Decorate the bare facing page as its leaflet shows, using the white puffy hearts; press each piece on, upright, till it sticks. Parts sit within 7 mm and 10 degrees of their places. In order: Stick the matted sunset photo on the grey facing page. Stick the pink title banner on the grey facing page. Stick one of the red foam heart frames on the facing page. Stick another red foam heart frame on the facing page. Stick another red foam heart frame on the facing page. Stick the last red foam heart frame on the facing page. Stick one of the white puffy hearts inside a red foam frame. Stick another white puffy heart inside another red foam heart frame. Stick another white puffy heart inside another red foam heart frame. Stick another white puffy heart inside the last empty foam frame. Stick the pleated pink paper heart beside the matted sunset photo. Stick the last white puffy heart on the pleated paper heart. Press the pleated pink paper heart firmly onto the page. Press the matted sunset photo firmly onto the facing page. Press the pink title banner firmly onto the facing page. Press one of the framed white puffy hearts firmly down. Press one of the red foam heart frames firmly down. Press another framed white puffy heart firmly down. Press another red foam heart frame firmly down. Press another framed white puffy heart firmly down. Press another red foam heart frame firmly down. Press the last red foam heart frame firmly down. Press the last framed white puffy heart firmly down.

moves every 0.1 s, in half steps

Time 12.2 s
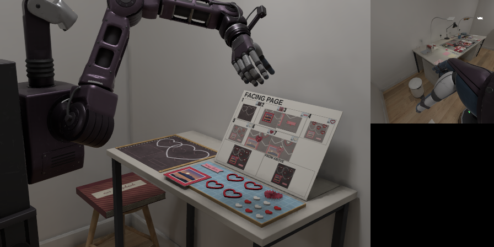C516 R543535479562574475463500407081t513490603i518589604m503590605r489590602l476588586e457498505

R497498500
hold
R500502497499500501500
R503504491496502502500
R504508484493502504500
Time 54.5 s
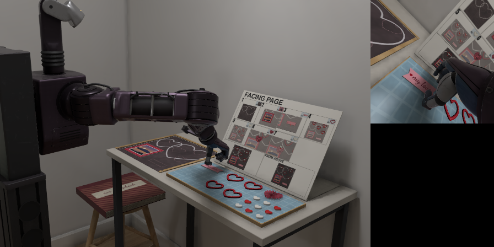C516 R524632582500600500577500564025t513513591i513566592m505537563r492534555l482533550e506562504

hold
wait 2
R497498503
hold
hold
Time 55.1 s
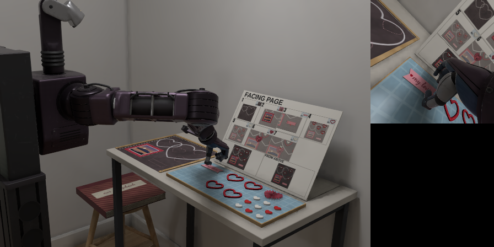C516 R524632582500600500577500564025t513513591i513566592m505537563r492534555l482533550e506562504

hold
R490512502500502500500
R482524505500504500500
R483526506
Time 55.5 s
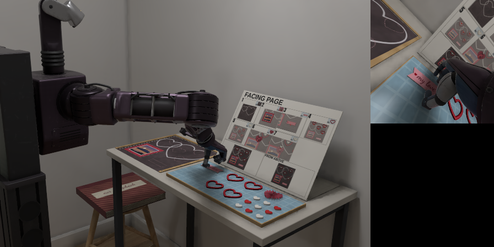C516 R522636583500600500578500563025t513513591i513566592m505537563r492534555l482533550e506564505

R490520505
R496512502
R497508500
hold
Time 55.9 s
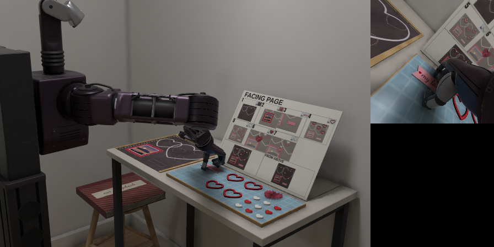C516 R521638583500600500578500562025t513513591i513566592m505537563r492534555l482533550e506565507

R499500501
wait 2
Rt501504500i501495500
hold
Ri501495500
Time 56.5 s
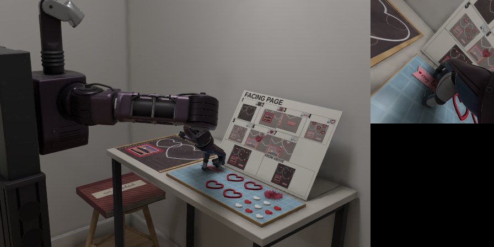C516 R522638583500600500578500562020t514516591i514562592m505537563r492534555l482533550e506566507

Rt500502500i500495500
Ri500495500
Rt500502500i500495500
Rt500503500i500499500
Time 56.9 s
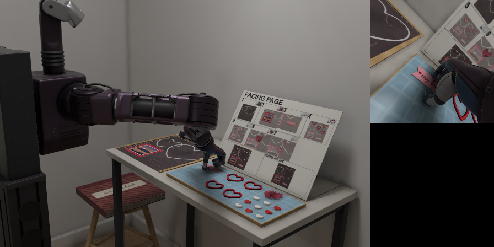C516 R522638583500600500578500562016t514518591i514557592m505537563r492534555l482533550e506566507

Rt501504500
Rt501504500
Rt501504500
Rt500500499i501497499m500500499
Rt500502499i501494498m500500497r500500498l500500498
Rl501500498
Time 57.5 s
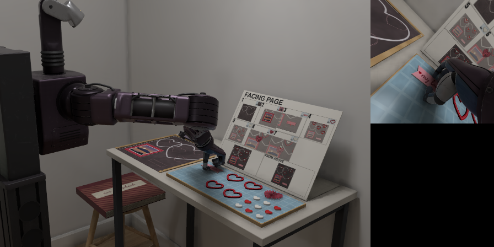C516 R522638583500600500578500562013t514521590i514557592m505537562r492534555l482533550e506566507

R497496500t500503499m500500497r500500497
R497492500t500504499m500500497l501500498
R497486500r500500498
R499480501m500500497r500500498l500500498
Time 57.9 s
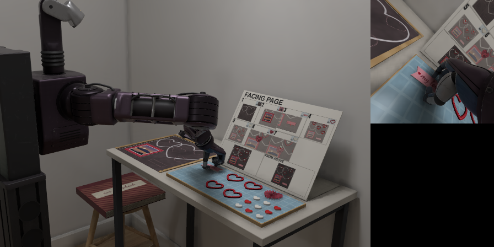C516 R521637583500600500578500562013t514521591i514557592m505537558r492534552l483533547e506565506

R499474501
R497474500m500500497r500500498l500500498e499482499
R497482500
hold
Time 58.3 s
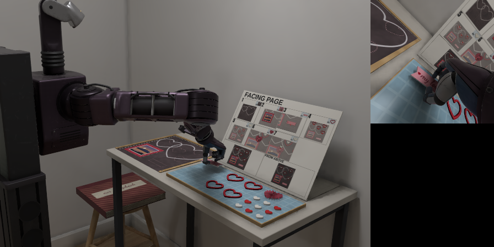C516 R521632583500600501578499562013t514521591i514557592m505537555r492534550l482533545e506562506

Rm500501499r500501498l500501499
hold
hold
R485496505
R469494512
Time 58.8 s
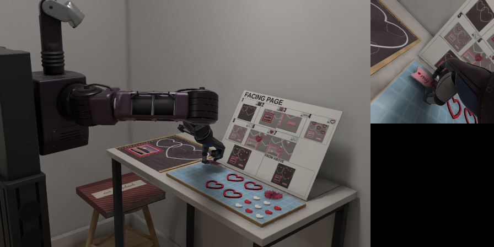C516 R521632584500600500578500562014t514521591i514557592m505538554r492535548l482534544e506562506

R454492520
R444492524
R433496527
R424498530e503500547
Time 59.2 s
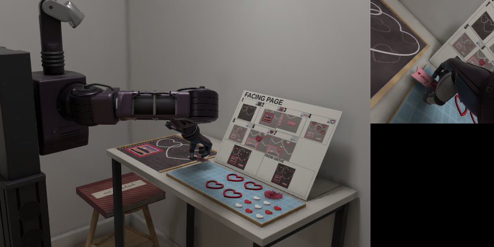C516 R508631589500600500578499562014t514521591i514557592m505538554r492535548l482534544e506562512

R420502532e502500557
R417504532e498506567
R416506533499500501500e495502572
R417508532e489492581
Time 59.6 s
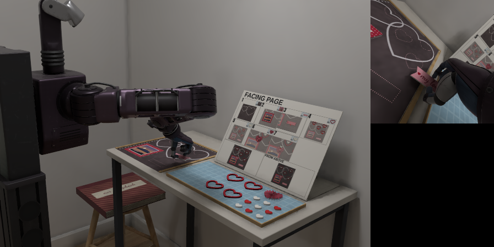C516 R491632596500600500578500562014t514521591i514557592m505538554r492535548l482534544e506563525

R420510532e483480588
R422514530e473474598
R430518527e470478590
R443520523e467482579
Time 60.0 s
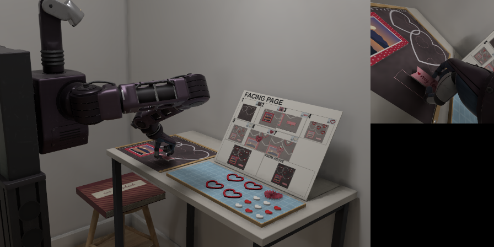C516 R476636602500600500578500562014t514521591i514557592m505538554r492535548l482534544e501558544

R459524517e469484564
R472520512e473490549
R483518506e484500529
R493516502
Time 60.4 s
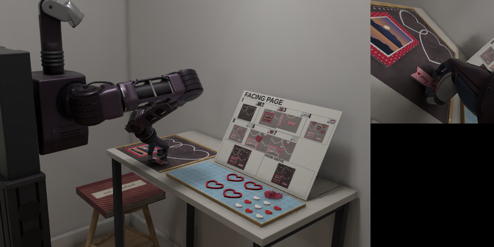C516 R471640604500600500578500562014t514521591i514557592m505538554r492535548l482534544e496557555

R497510500500500500500
R497508500
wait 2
Rt500502499i500498499
Rt501500500i500499500
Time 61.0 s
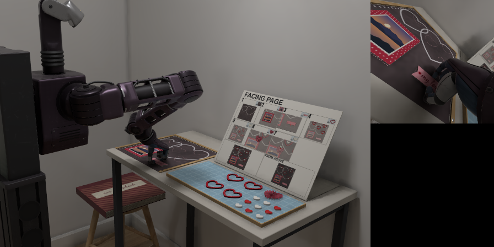C516 R471641604500600500578500562014t514521591i514557592m505538554r492535548l482534544e496558555

Rt500498500i500502500
Rt500495501i500504500
Rt499495501i499505500
Rt499497500m500500501r500500501l500500501
Rm500499503
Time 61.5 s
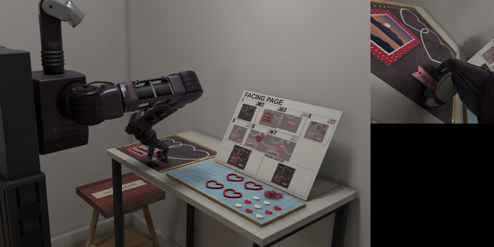C516 R471641604500600500578500562020t514516591i514561592m505538554r492535548l482534544e496558555

Ri500501500r500500502
Rm500499504l500499502
R497496500m500500504r500500502
R497492500l501499502
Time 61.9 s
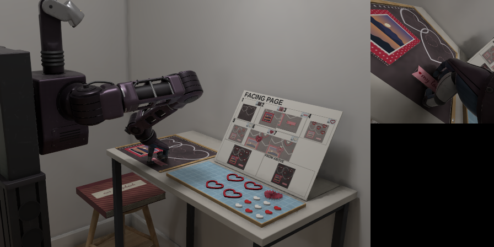C516 R471641604500600500578500562021t513516591i514562592m505537558r492535550l482533546e496558555

R499488501m500500503r500500502l501499502
R504488504m500500502l500500501
R512490511m500500502r500500502l500500502
R517494517
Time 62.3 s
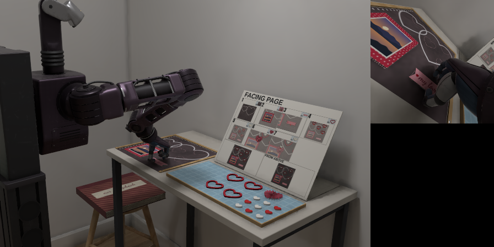C516 R472639605500600500578500562021t513516591i514562592m505537561r492535552l482532548e497556554

R519500518r500500502
R515506514l500500501
R506510506
R499510501r500499501
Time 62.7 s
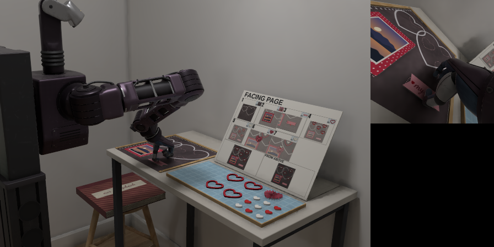C516 R476640608500600500578500562021t513516591i514562592m505537562r492535554l482532549e497557554

R497508500
R497506500
R497508500t501500500
Re495498509
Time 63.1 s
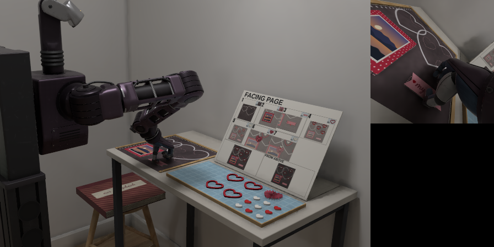C516 R475641608500600500578500562020t513517590i514562592m505537562r492534555l482532550e497558554

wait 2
Rt501499502
hold
Rt502499502
Rt502499502
R500504500t502504502i501495500
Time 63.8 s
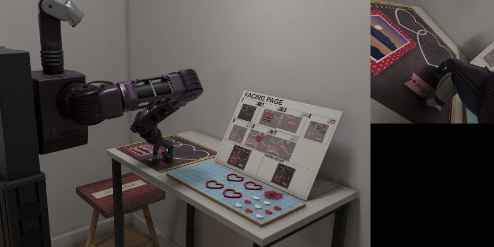C516 R475641608499600500578501562020t513517590i514562592m505537562r492534555l482532550e496557555

R500494500t501504501
R503480497i501495500
R511468486500494497500t500503500i500496500
R520460470501486499500
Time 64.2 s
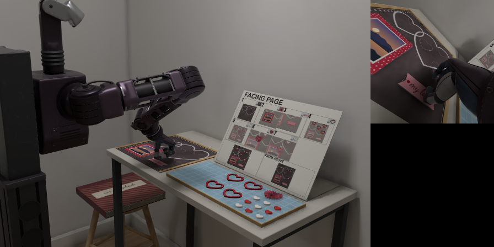C516 R477636606500600500576500565013t514521591i515556592m505537562r492534555l482532550e497554552

R531464450500482500500t500502500
R542472435499480501500e538490387
R552482425500476500500t500501499i500497499l500501500e541522352
R559490418500472500500t500501500i500499500e531534331
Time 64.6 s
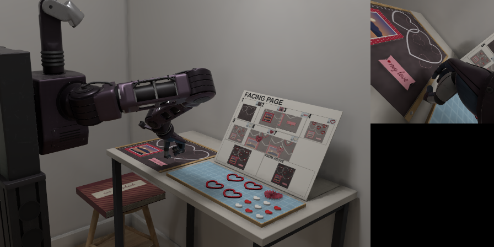C516 R485631594500600500567500574010t514523591i514555592m505537562r492534555l482532550e505552530

R561494415500472500500t500501499i500498499e511540329
R560496414500472500500t501501500i500501500e490540333
R560496416500472500500e473538342
R561496415500472500500e459532360
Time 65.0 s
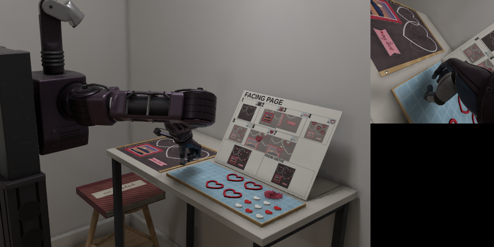C516 R500630574499600500549500587009t515524590i515555591m505537562r492534555l482533550e504560495

R561496415499474499500e453522378
R561498415499474499500e451520398
R559500418499476499500
R557502422500478500500
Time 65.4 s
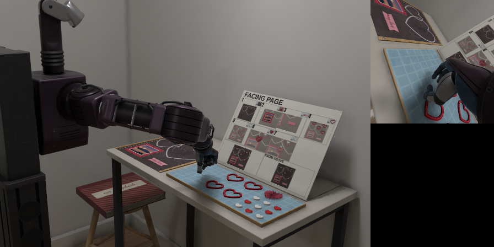C516 R511630558500600500534500594009t515524590i515555591m505537562r492534555l482533550e494564474

R549506431500482500500
R541510442499484499500
R533510454499488499500
R525508465499492499500
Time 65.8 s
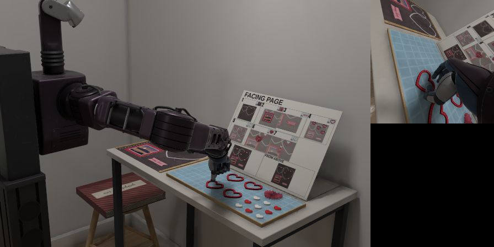C516 R521632545500600500524500597009t515524590i515555591m505537562r492534555l482533550e488566467

R512506481
R503502494500498500500
hold
hold
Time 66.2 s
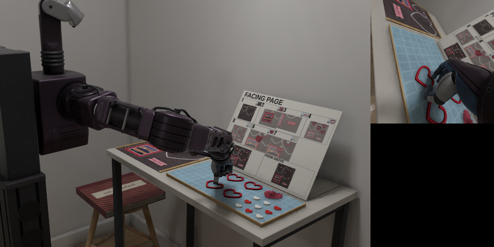C516 R522632543500600500522500598009t515524590i515555591m505537562r492534555l482533550e487567466

hold
R490512502
R480524501
R482526499
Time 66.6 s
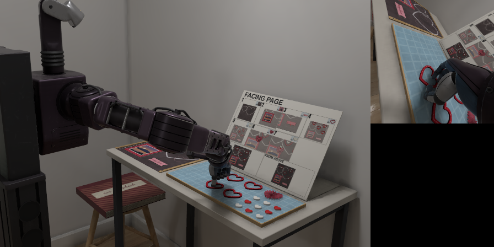C516 R520636543500600500522500598009t515524590i515555591m505537562r492534555l482533550e487567466

R489522500
R496514502
R499508501
R499504501
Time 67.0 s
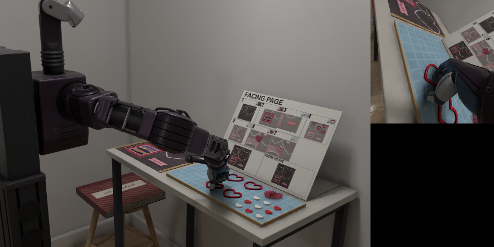C516 R520638542500600500522500598009t515524590i515555591m505537562r492534555l482533550e488567466

hold
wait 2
Rt499504500i500495500
hold
Rt500504500
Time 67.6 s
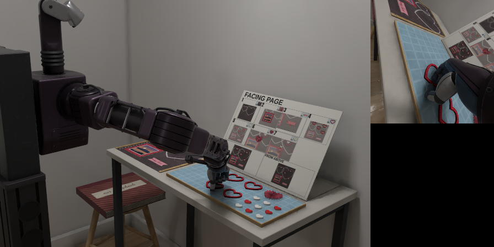C516 R519638542500600500522500598004t514527590i515551591m505537562r492534555l482533550e488567466

Ri500495500
Ri500495500
Rt500497500i501495500
Rt500496500i501495500
Rt500500499i500499500
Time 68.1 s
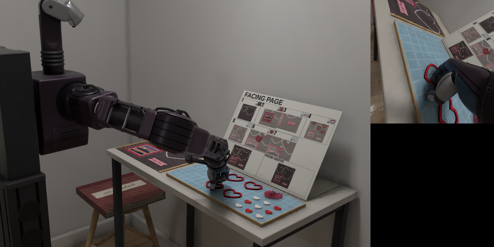C516 R520638543500600500522500598003t515526590i516546592m505537562r492534555l482533550e488567466

Rt500505499i500497498m500500499r500500499l500500499
Rt500506498m500500497r500500497l501500498
Ri501496498
Rt501503499m500500497l501500498
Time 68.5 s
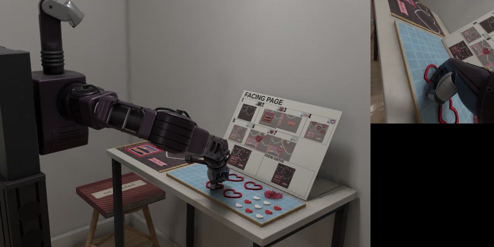C516 R519638542500600500522500598000t515530589i516545591m505537560r492534553l482533548e488567466

R499498501m500500497r500500498l500500498
R499494501t500503499i500496498r500500498
R499488501t500504499m500500497r500500498l500500498
R497482503r500500498
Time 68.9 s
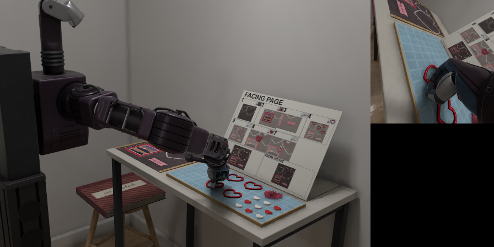C516 R520637542500600500522500598000t515530590i516545591m505537556r492533551l482533546e487567466

R497480503
R499478501
R499480501
hold
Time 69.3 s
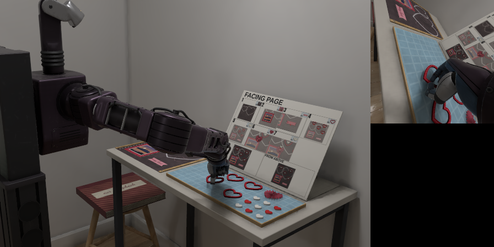C516 R519633543500600500522500598000t515530590i516545591m505537555r492533550l482533545e486567465

Ri501496498m500501499r499501499l500501499
hold
hold
hold
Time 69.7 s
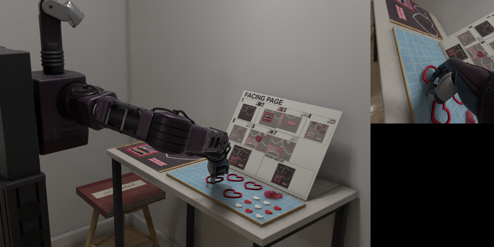C516 R519633543500600500522500598000t515530590i516544592m505538554r491534549l482534544e486567465

R495498514
R490496531
R484494549499498499500
R480492561
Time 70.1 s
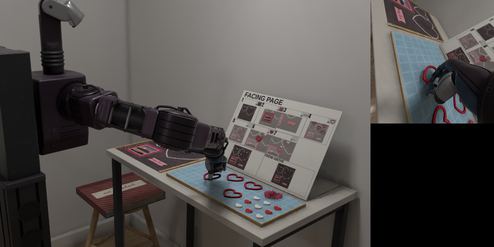C516 R517632549500600499521500598000t515530590i516544592m505538554r491534549l482534544e489566468

R478494576500498500500
R474496588
R473498596500498500500
R470500598
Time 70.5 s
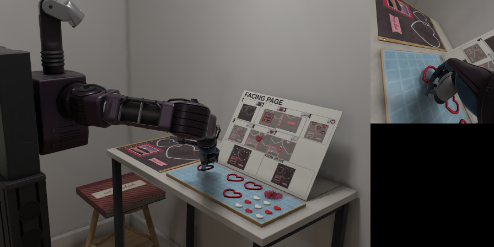C516 R513632565500600499520501598000t515530590i516544592m505538554r491534549l482534544e498564481

R470500598501498499500
R469500600e531492593
R470498598500498500500
R470498598500498500500
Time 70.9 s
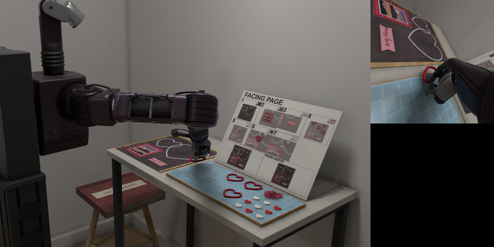C516 R507632588500600499519501598000t515530590i516544592m505538554r491534549l482534544e505563501

R470498598
R471500597501498499500
R470500596
R470500596
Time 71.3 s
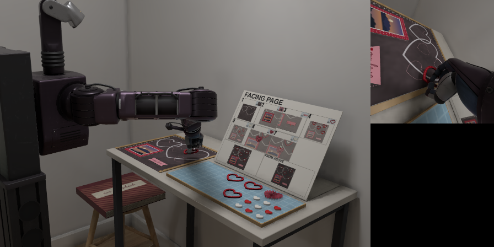C516 R501632609500600499518501598000t515530590i516544592m505538554r491534549l482534544e507564521

R471498597501498499500e487502595
R471498597e480498597
R469498597
R469500597500498500500
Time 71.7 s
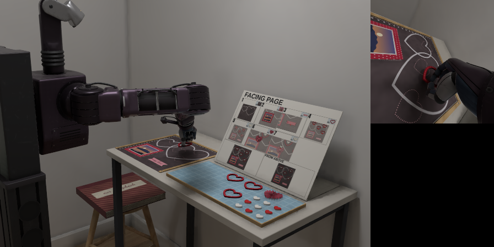C516 R496632627500600499517501599000t515530590i516544592m505538554r491534549l482534544e503565542

R471502597
R471504597501498499500
R471510594
R474516588
